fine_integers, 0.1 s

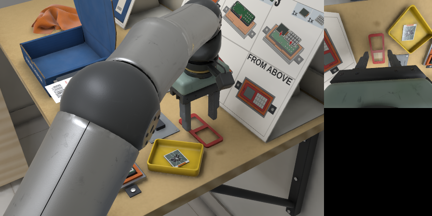R 603 366 34, 0 0 -100, -100 1 0, 56. Camera 213 -173 571, 39 69 -61, 85 -52 -5
60263,36568,3403,22130,-22296,-23,5585

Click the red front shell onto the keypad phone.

60338,36568,2078,22138,-22307,-24,5585
